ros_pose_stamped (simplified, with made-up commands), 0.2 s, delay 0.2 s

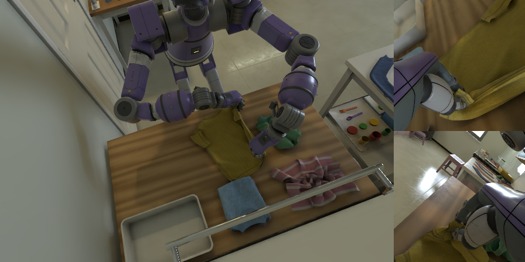R 357 67 62, -3 25 -97, -9 96 25, 0, tips 16 45 121, 22 59 125, 4 57 124, -13 54 122. L 585 76 48, -3 15 -99, -13 98 15, 0, tips 13 -44 124, 22 -52 126, 2 -49 126, -12 -43 119. Base. Camera 888 -188 872, -50 6 -86, 31 94 -11
right_pose: {position: {x: 0.3571, y: 0.0674, z: 0.0616}, orientation: {x: 0.047, y: -0.991, z: -0.127, w: 0.007}}
right_gripper: {position: 0.0000}
right_thumb: {thumb_x: 0.0160, thumb_y: 0.0452, thumb_z: 0.1214}
right_index: {index_x: 0.0222, index_y: 0.0590, index_z: 0.1247}
right_middle: {middle_x: 0.0042, middle_y: 0.0572, middle_z: 0.1244}
right_ring: {ring_x: -0.0126, ring_y: 0.0542, ring_z: 0.1221}
left_pose: {position: {x: 0.5851, y: 0.0765, z: 0.0482}, orientation: {x: 0.067, y: -0.995, z: -0.076, w: 0.008}}
left_gripper: {position: 0.0000}
left_thumb: {thumb_x: 0.0131, thumb_y: -0.0436, thumb_z: 0.1239}
left_index: {index_x: 0.0225, index_y: -0.0517, index_z: 0.1261}
left_middle: {middle_x: 0.0017, middle_y: -0.0488, middle_z: 0.1262}
left_ring: {ring_x: -0.0120, ring_y: -0.0432, ring_z: 0.1194}
base: {forward: 0.0000, left: 0.0000, turn_left: 0.000}

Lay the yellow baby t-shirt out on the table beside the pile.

right_pose: {position: {x: 0.3637, y: 0.0397, z: 0.0527}, orientation: {x: 0.088, y: -0.974, z: -0.206, w: 0.019}}
right_thumb: {thumb_x: 0.0180, thumb_y: 0.0636, thumb_z: 0.1123}
right_index: {index_x: 0.0206, index_y: 0.0445, index_z: 0.1188}
right_middle: {middle_x: 0.0045, middle_y: 0.0506, middle_z: 0.1214}
right_ring: {ring_x: -0.0126, ring_y: 0.0541, ring_z: 0.1220}
left_pose: {position: {x: 0.5889, y: 0.0708, z: 0.0433}, orientation: {x: 0.095, y: -0.987, z: -0.133, w: 0.015}}
left_thumb: {thumb_x: 0.0199, thumb_y: -0.0762, thumb_z: 0.1057}
left_index: {index_x: 0.0183, index_y: -0.0287, index_z: 0.1150}
left_middle: {middle_x: 0.0053, middle_y: -0.0378, middle_z: 0.1200}
left_ring: {ring_x: -0.0119, ring_y: -0.0430, ring_z: 0.1192}
base: {forward: 0.0002, left: -0.0001, turn_left: 0.000}
